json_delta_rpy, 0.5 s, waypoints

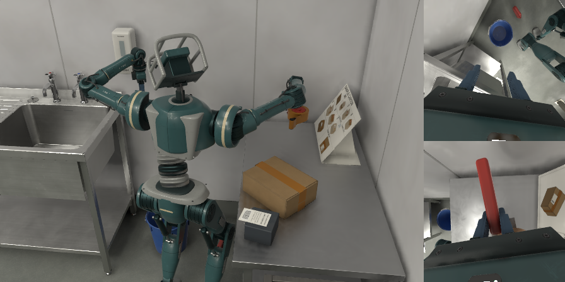R 653 -333 172, 39 19 -90, 45 -89 0, 22. L 353 400 281, -1 1 -100, -79 -62 1, 61. Base. Camera -1351 -729 1174, 79 34 -52, 38 -92 -2

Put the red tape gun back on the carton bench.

{"right": {"position": {"x": 0.4, "y": 2.6, "z": -128.9}, "rotation": {"roll": -0.3, "pitch": 0.4, "yaw": -0.1}, "grip": 0.00}, "left": {"position": {"x": -0.3, "y": 0.2, "z": 0.0}}, "base": {"forward": 0.1, "left": 0.0, "turn_left": 0.0}}
